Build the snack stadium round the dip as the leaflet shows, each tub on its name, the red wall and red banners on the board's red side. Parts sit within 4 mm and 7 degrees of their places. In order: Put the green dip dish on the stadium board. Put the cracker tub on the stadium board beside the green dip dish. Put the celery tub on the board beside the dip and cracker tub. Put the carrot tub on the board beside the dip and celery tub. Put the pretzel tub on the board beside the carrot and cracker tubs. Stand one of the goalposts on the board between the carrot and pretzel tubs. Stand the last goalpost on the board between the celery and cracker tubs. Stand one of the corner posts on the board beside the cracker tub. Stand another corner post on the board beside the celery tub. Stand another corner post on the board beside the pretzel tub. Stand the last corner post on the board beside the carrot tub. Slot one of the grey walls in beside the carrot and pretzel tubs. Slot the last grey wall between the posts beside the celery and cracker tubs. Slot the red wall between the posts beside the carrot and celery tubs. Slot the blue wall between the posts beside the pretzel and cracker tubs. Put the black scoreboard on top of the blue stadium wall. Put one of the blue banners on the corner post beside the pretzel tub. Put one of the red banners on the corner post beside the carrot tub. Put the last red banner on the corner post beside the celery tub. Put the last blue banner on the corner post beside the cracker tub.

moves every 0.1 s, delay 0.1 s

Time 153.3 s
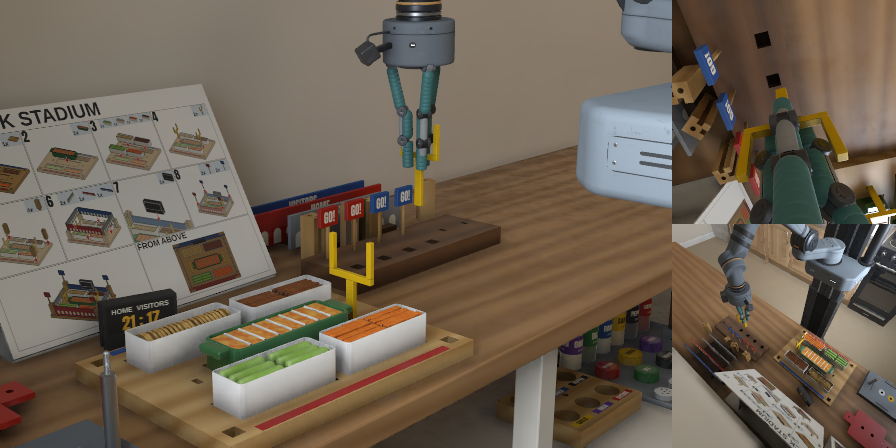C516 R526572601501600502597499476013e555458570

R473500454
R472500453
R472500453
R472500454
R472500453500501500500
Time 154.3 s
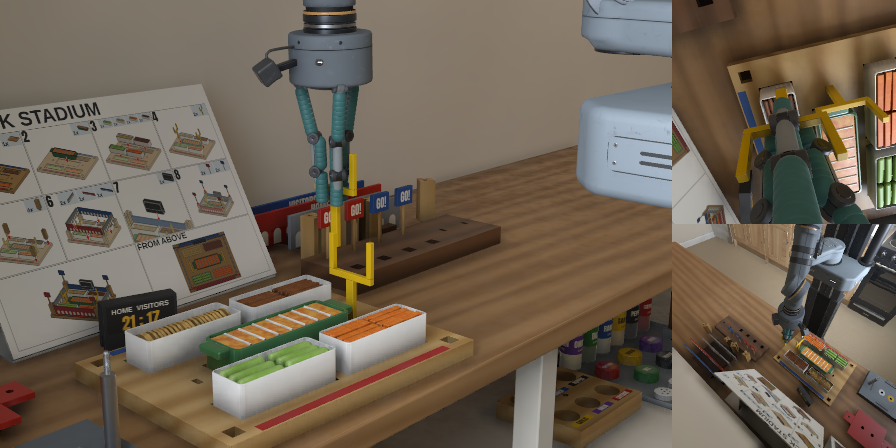C516 R496572550501600502597499475013e532453539

R472500454500500500500
R472500454
R472500454
R472500454
R472500453500500500500
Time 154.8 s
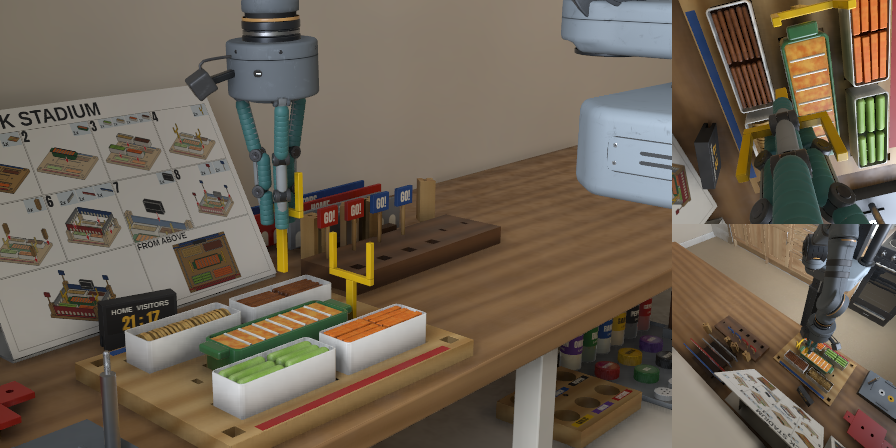C516 R479572521502600502597499475013e519456519

R472500453
R472500454
R474501456
R478508462500501500500
R482516470
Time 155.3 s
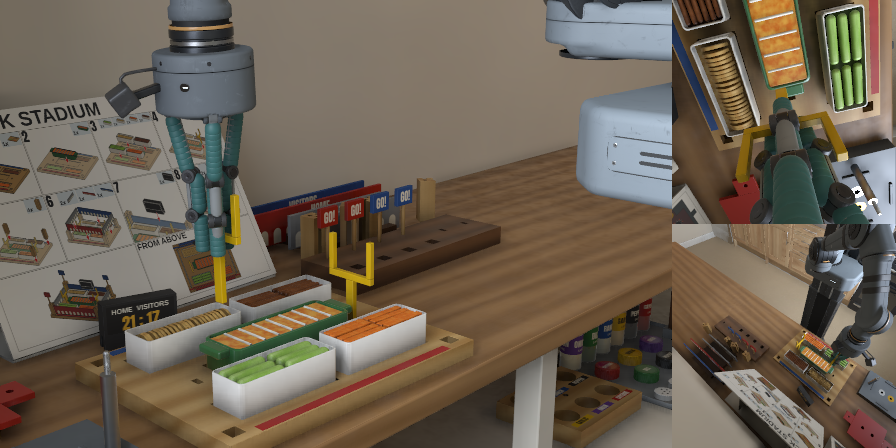C516 R466573499502600503597498475013e511461505

R488527481
R493533491
R497529497
R499519500
R500509500e501507503
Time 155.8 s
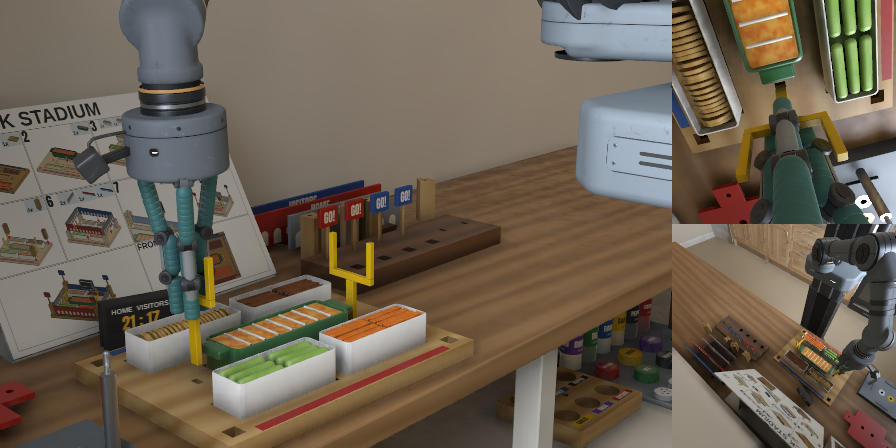C516 R461587491503600503597498474013e502472497

hold
hold
hold
hold
R501501500
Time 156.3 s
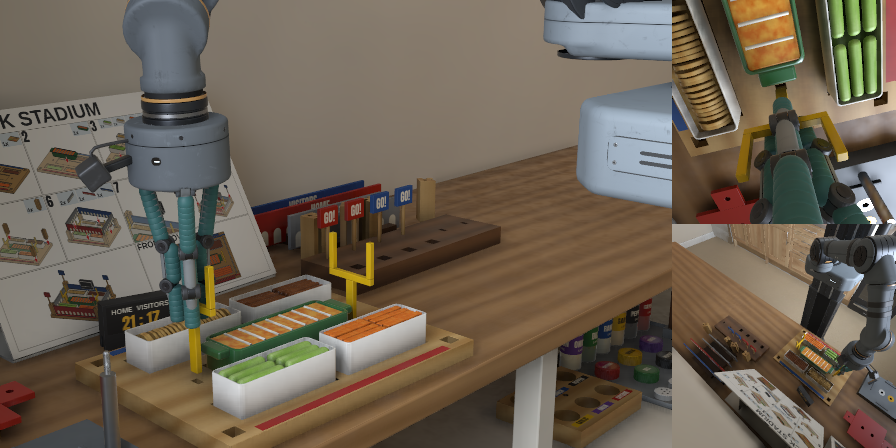C516 R461588491502600502597499474013e502474498

R501504500501500501500
R501505499
R500505499
R500505500
R500505500
